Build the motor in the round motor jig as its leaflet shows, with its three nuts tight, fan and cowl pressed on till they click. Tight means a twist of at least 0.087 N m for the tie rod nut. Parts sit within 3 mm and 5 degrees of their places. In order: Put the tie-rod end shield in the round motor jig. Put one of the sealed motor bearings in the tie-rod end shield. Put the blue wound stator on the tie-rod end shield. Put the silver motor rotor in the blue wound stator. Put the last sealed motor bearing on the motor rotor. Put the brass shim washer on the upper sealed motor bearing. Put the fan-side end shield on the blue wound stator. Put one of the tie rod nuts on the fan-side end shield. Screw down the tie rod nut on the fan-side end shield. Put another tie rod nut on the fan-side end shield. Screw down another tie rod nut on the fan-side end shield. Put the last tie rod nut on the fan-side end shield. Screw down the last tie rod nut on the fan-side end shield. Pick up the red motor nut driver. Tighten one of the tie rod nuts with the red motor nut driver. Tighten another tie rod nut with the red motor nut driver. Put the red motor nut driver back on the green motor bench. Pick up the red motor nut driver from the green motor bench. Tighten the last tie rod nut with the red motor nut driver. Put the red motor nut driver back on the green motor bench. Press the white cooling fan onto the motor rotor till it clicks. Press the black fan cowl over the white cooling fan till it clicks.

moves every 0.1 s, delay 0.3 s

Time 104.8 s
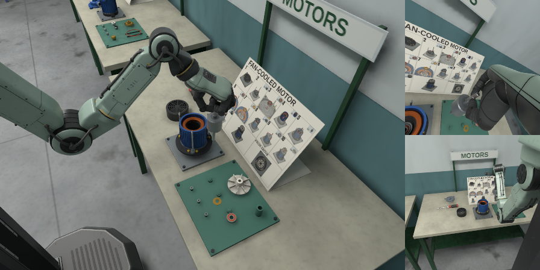C546 R504639412503600500599497489000t522543628i525567631m508554575r486551567e408633383

R478492530500500499500
R479495529
R481496526501499500500
R485496519
R490497512
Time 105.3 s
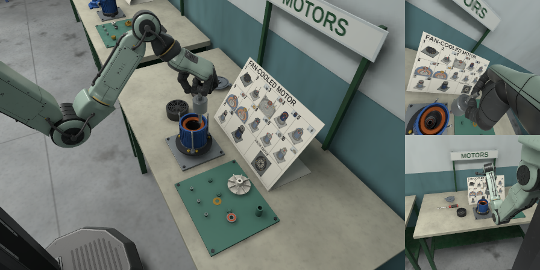C546 R493635428505600499599495490000t523543628i525567631m508554575r486551567e403633390

R495497506500500500500
hold
hold
hold
hold
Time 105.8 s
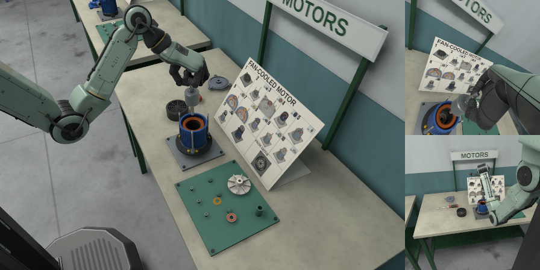C546 R488635435505600499599495491000t523543628i525567631m508554575r486551567e402633392

R499507499
R499516499
R499522499
R499523499
R499524499
